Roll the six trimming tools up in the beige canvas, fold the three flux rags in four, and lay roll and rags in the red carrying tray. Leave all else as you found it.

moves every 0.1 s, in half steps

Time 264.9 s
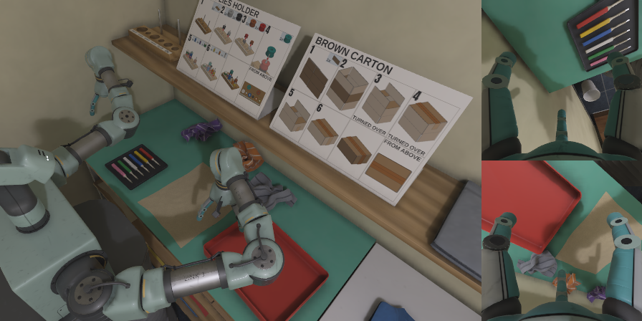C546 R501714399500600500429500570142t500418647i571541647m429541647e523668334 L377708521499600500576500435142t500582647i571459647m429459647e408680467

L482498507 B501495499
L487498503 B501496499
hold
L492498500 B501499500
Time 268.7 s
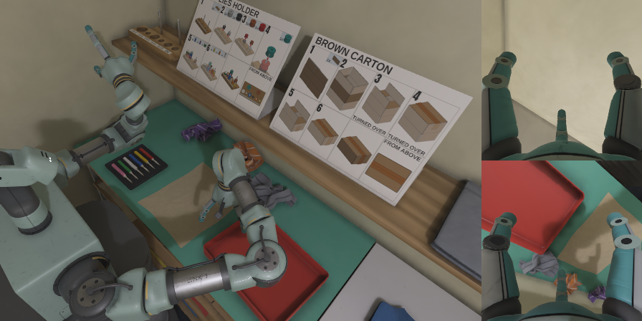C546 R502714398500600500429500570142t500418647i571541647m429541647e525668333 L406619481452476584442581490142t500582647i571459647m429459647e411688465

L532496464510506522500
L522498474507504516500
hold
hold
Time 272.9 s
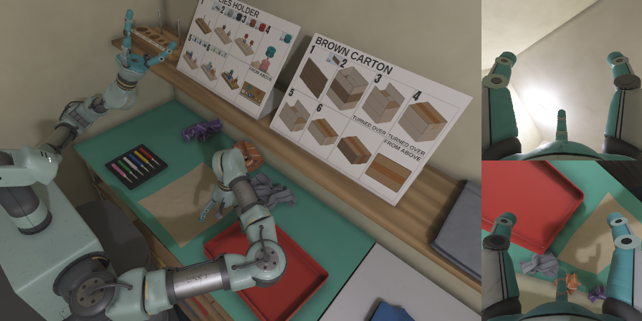C546 R502714398500600500429500570142t500418647i571541647m429541647e525668333 L442597459549413496443465574142t500582647i571459647m429459647e361688481

L547580469535508558500e433490498
L540588474532508560500e433492496
L535596481530506559500e442496494
L527602489526504561500
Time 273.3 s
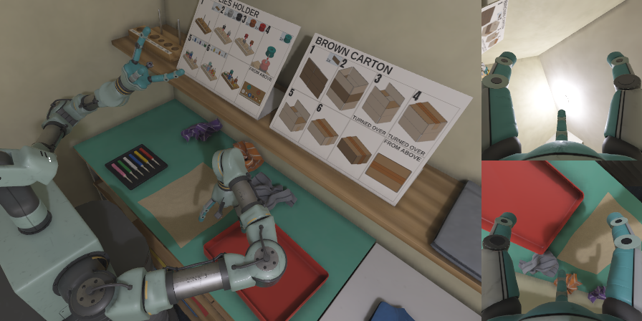C546 R502714398500600500429500570142t500418647i571541647m429541647e525668333 L450613455573435479462436567142t500582647i571459647m429459647e349686481

L520604494523504558500
L511604498519502557500
L504602501517502555500
L497600505516502552500
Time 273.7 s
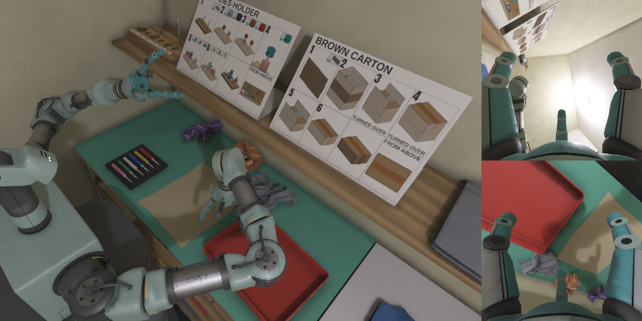C546 R502714398500600500429500570142t500418647i571541647m429541647e525668333 L452631455589464473486421559142t500582647i571459647m429459647e339684479

L492594509513502548500e465500491
L488588510509500545500e467502491
L483580511508500540500
L482572508506498538500
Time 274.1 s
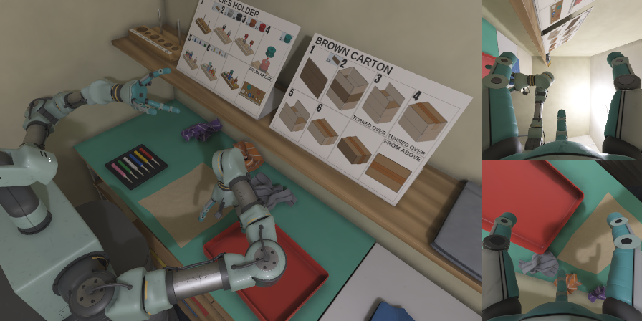C546 R502714398500600500429500570142t500418647i571541647m429541647e525668333 L451646457595488471506417555142t500582647i571459647m429459647e332684478

L480562508506498532500
L482552507504498527500
L485542505501500523500e489500496
L487530505503500517500e496502497
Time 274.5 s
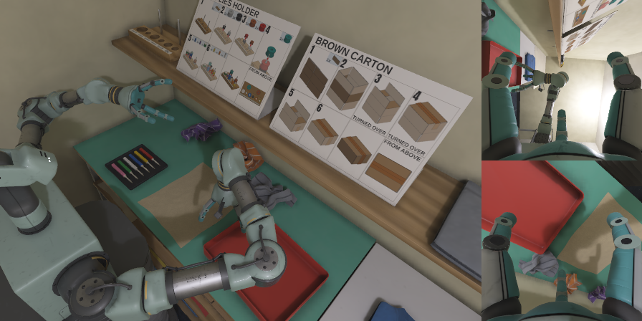C546 R502714398500600500429500570142t500418647i571541647m429541647e525668333 L448655459596502472517417553142t500582647i571459647m429459647e327683476

L491520502501500513500e496504499
L494510501
hold
hold
hold
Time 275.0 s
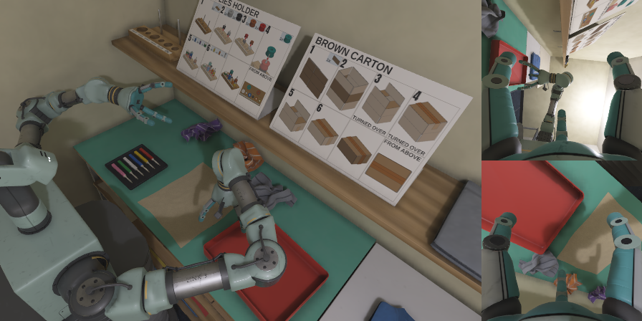C546 R502714398500600500429500570142t500418647i571541647m429541647e525668333 L447658460596507472522418553142t500582647i571459647m429459647e326683476

hold
hold
L501496494
L503496495
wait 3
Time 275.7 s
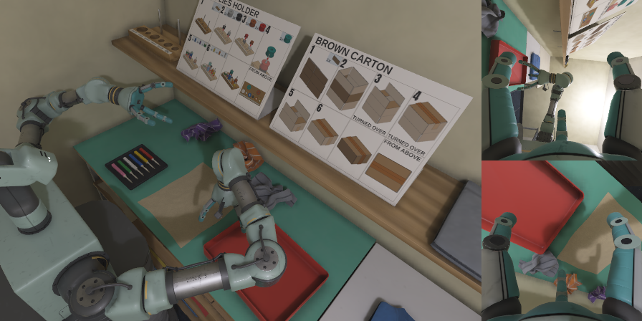C546 R502714398500600500429500570142t500418647i571541647m429541647e525668333 L447658459596507472522418553142t500582647i571459647m429459647e327683476

L490510500501498506500t500499501i498501501m502501501
L479524502499496514500t500498500i499501500m501501500
L465544509501492525500t500494502i492504503m508504503
L454560513501490533500t500498500i498501500m502501500
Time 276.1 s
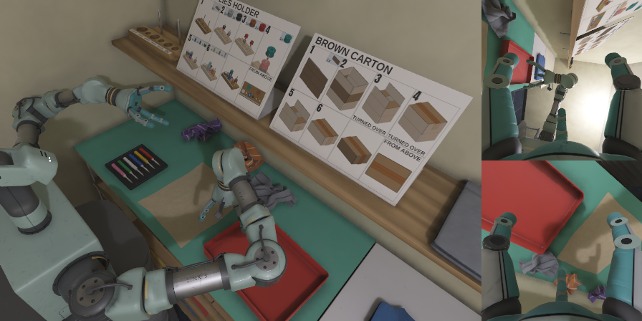C546 R502714398500600500429500570142t500418647i571541647m429541647e525668333 L444663461595515474527420553139t500578648i567461648m433461648e324682475

L448570516500490539500t500495501i493504502m507504502
L443574517502490541500t500486503i482511504m518511504
L443576517502488541500t500498499i500500499m500500499
L445576519502488541500t500494501i491505501m509505501
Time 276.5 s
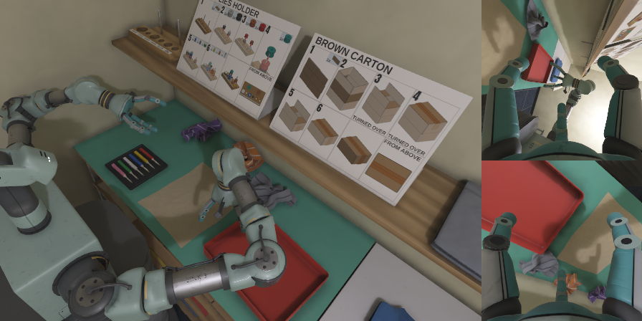C546 R502714398500600500429500570142t500418647i571541647m429541647e525668333 L435676464591536480541427555121t500571649i558466650m441466650e316679471

L445576519502488541500t500505497i508495496m492495496
L445574517502490541500t500496500i496502500m504502500
L445576517501490543500t500484500i482510500m518510500
L445576517501488543500t500498499i503499499m497499499
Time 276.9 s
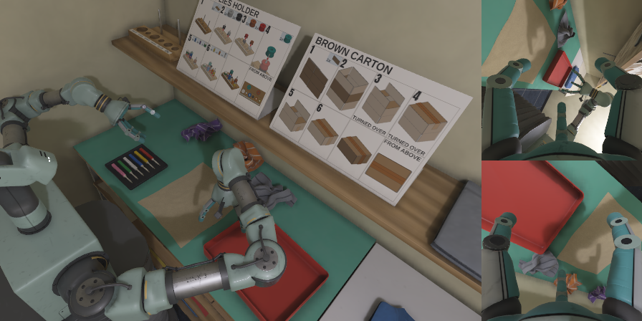C546 R502714398500600500429500570142t500418647i571541647m429541647e525668333 L427687467583554485552436557109t500565649i553469649m447469649e312678469

L447576518501488543500t500498499i500500499m500500499
L447576518502488541500t500507498i510495497m490495497
L447574518502488541500
L445576517502488541500t500501499i502499498m498499498
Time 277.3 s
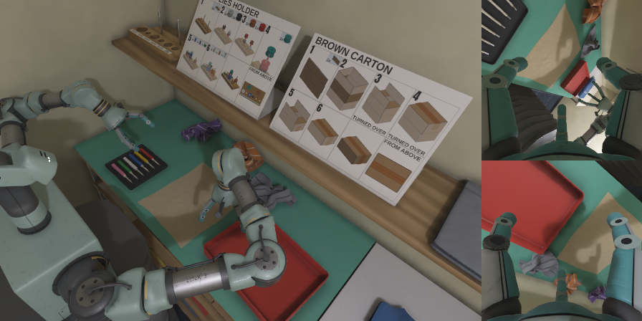C546 R502714398500600500429500570142t500418647i571541647m429541647e525668333 L417703471567574491562451561118t500567647i558467647m442467647e310678468

L445576517502488541500
L447576518499490543500t500497500i498501500m502501500
L447576518501490543500t500498500
L447576518501490543500t500497500i497501500m503501500
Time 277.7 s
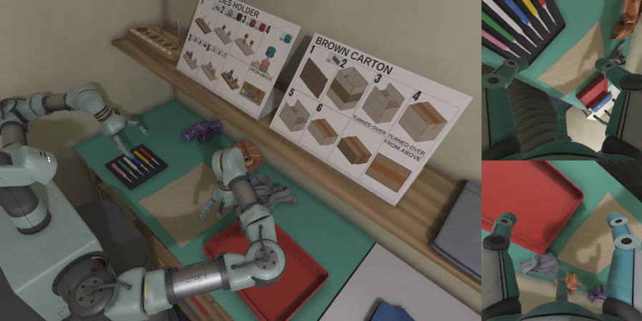C546 R502714398500600500429500570142t500418647i571541647m429541647e525668333 L408716475548588495568466565113t500564646i556468647m444468647e311678468

L447578518502488541500t500494501i493504501m507504501
L447578518502488541500t500498500i498501500m502501500
L447578518502488541500t500496500i493504500m507504500
L447578520502488541500t500487500i482510499m518510499
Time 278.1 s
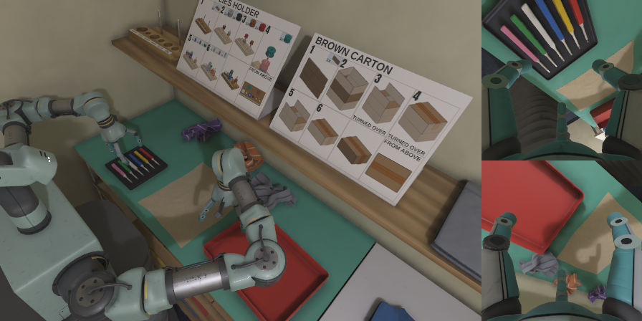C546 R502714398500600500429500570142t500418647i571541647m429541647e525668333 L398729478527596498570482569100t500559647i550471647m450471647e313680469

L449578520502490541500t500499500i500500499m500500499
L449576518502490541500t500494500i493504500m506504500
L456564515501490535500t500505500i508496500m492496500
L465550511502492529500i505497500m495497500e526504514
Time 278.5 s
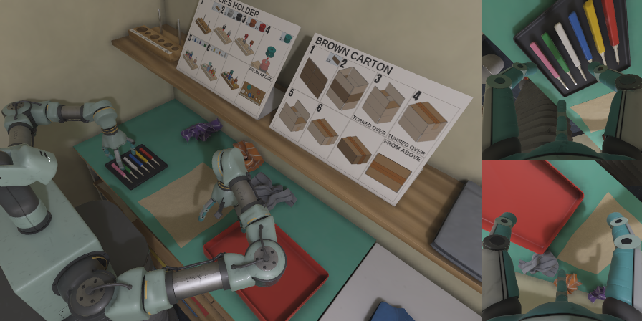C546 R502714398500600500429500570142t500418647i571541647m429541647e525668333 L390742482506600499568497573092t500555647i546474647m454474647e316683471

L478530506
hold
hold
L498498498500500502500
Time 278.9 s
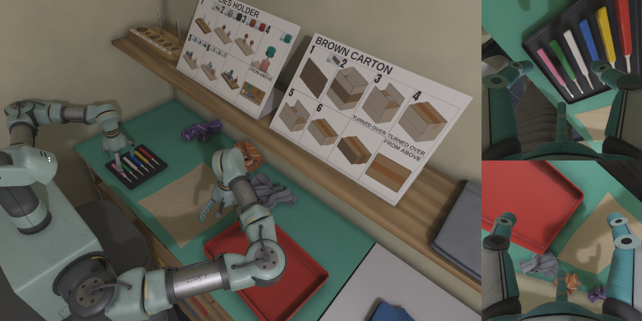C546 R502714398500600500429500570142t500418647i571541647m429541647e525668333 L388745483500600500567500574099t500558647i550471647m450471647e318682472

hold
hold
hold
L501506496
L499516496
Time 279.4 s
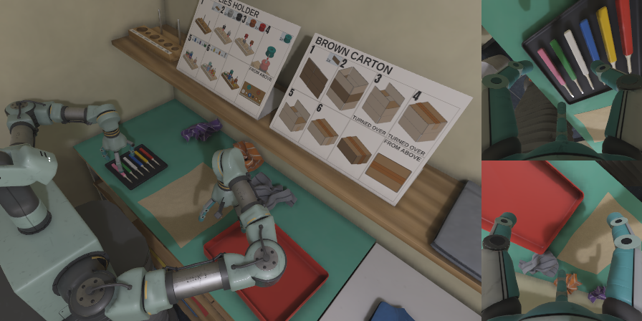C546 R502714398500600500429500570142t500418647i571541647m429541647e525668333 L388745483500600500567500574099t500558647i550471647m450471647e318682472

L499532496
L497540495
L498540498
L496536497
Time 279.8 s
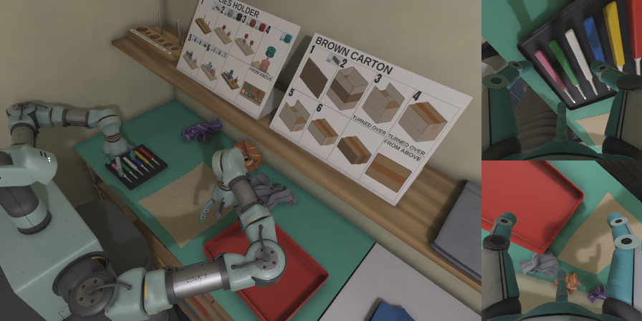C546 R502714398500600500429500570142t500418647i571541647m429541647e525668333 L387751482500600500567501574099t500558647i550471647m450471647e318684472

L498530498
L499524496
L499518496
L500514498
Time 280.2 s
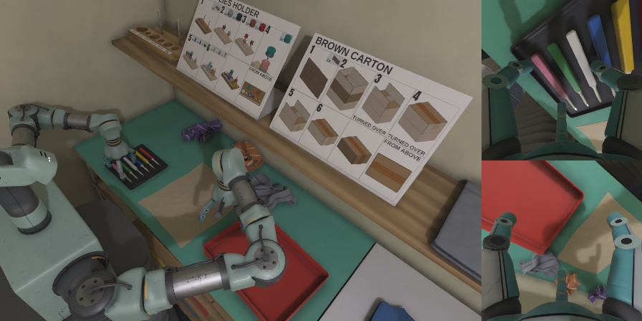C546 R502714398500600500429500570142t500418647i571541647m429541647e525668333 L387756482500600500567500574099t500558647i550471647m450471647e318686472

L500508498
L500504498
hold
hold
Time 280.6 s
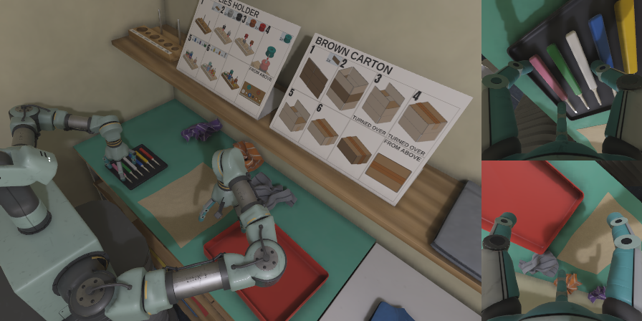C546 R502714398500600500429500570142t500418647i571541647m429541647e525668333 L387757482500600500567500574099t500558647i550471647m450471647e319687472

hold
Lt500494500i497502500m503502500
Li496502500m504502500
Li496502500m504502500
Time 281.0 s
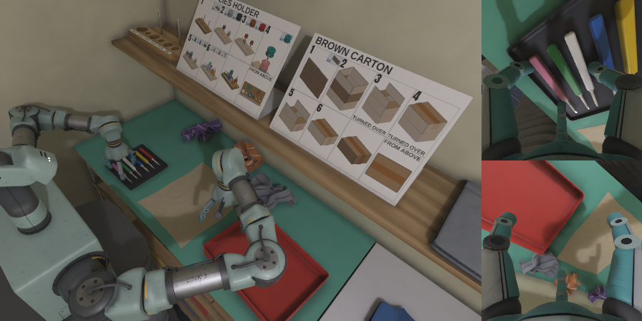C546 R502714398500600500429500570142t500418647i571541647m429541647e525668333 L387757482500600500567500574092t500553647i547473647m453473647e319687472

Li496502500m504502500
Li496502500m504502500
Lt500499500i496503500m504502500
Lt500497500i496503500m504503500
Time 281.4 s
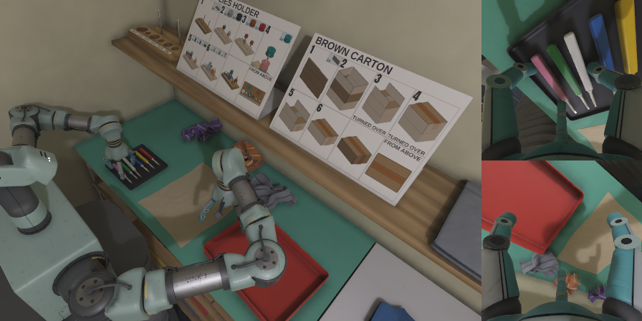C546 R502714398500600500429500570142t500418647i571541647m429541647e525668333 L387757482500600500567500574086t500552647i544475647m456475647e319687472

Lt500496500i496503500m504503500
Lt500495500i496502500m504503500
Lt500495500i496502500m504502500
Lt500495500i496502500m504502500
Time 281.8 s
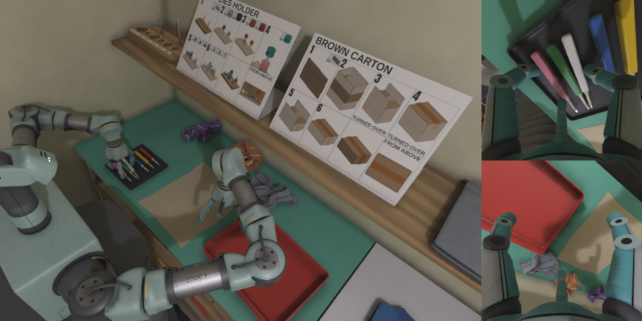C546 R502714398500600500429500570142t500418647i571541647m429541647e525668333 L387757482500600500567500574074t500546647i539478647m461478647e319687472

Lt500495500i496502500m505502500
Lt500495500i496502500m505502500
Lt500494500i495503500m505503500
Lt500494500i495503500m504503500
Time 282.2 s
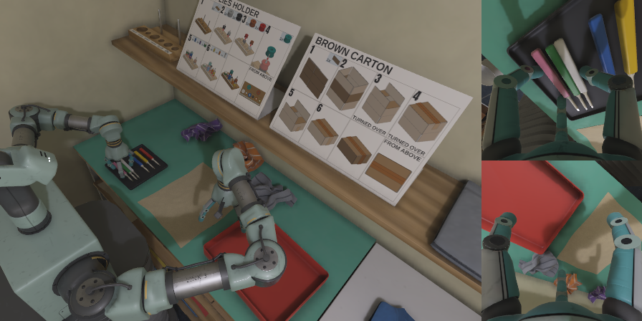C546 R502714398500600500429500570142t500418647i571541647m429541647e525668333 L387757482500600500567500574062t500539647i534480647m466480647e319687472

Lt500494500i495503500m505503500
Lt500494500i495503500m505503500
Lt500494500i495503500m505503500
Lt500499500i499500500m505503500
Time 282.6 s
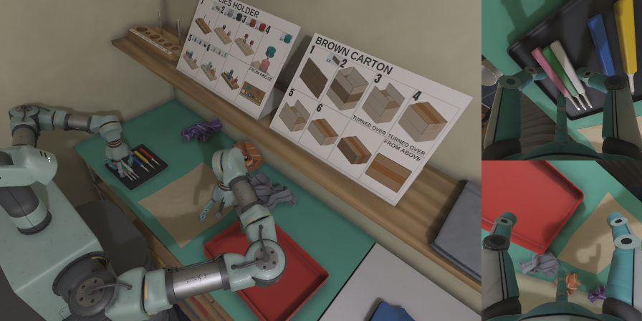C546 R502714398500600500429500570142t500418647i571541647m429541647e525668333 L387757482500600500567500574053t500535648i529482647m471482647e319687472

Lt500499499m505503500
Lm502502499
Lt500492498i493505498m505504498
Lt500488497i488508496m509506496
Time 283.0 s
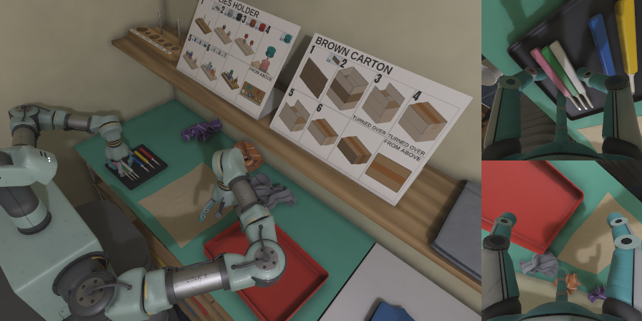C546 R502714398500600500429500570142t500418647i571541647m429541647e525668333 L387757482500600500567500574049t500534647i528483646m474484646e319687472

Lt500485496i485510495m513508495
Li489509496m511509496
Li493509497m507509497
Li497509497m504510497
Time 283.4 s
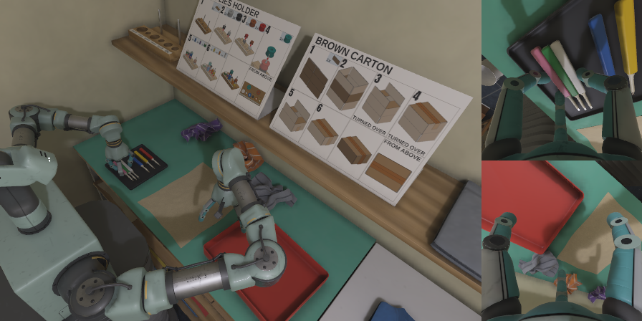C546 R502714398500600500429500570142t500418647i571541647m429541647e525668333 L387757482500600500567500574041t500534647i521484645m479484645e319687472

hold
Li497510498m503510498
Li493508497m507508497
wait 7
L498494498
L498490498m506509497
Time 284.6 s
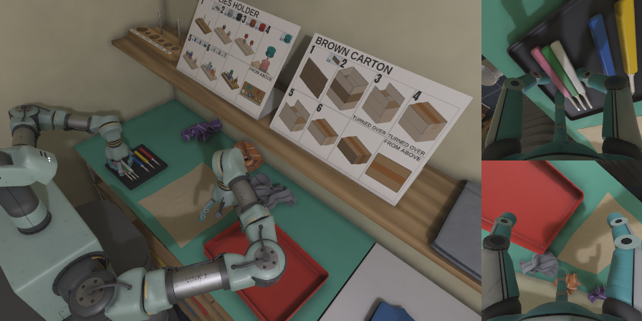C546 R502714398500600500429500570142t500418647i571541647m429541647e525668333 L387757482500600500567500574041t500534647i520484645m480484645e319687472

L500484498
L500478498
L501474496
L500472498
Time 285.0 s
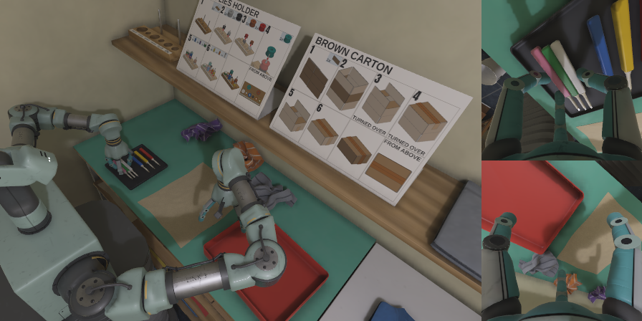C546 R502714398500600500429500570142t500418647i571541647m429541647e525668333 L387755482500600500567500574040t500534647i520484645m480484645e318686472

L500472498i495509497
L498474498
L498478498
L500482498m505510497
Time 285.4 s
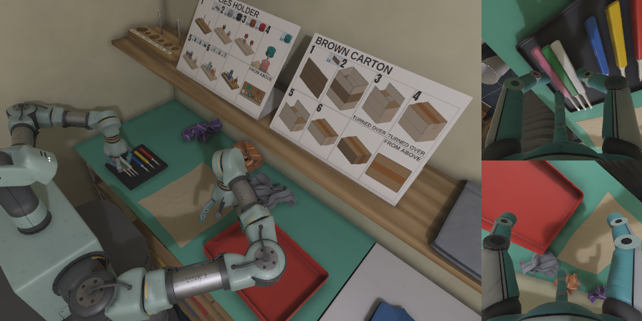C546 R502714398500600500429500570142t500418647i571541647m429541647e525668333 L387752482500600500567500574040t500534647i520484645m480484645e318685472

L500486498
hold
hold
hold
hold
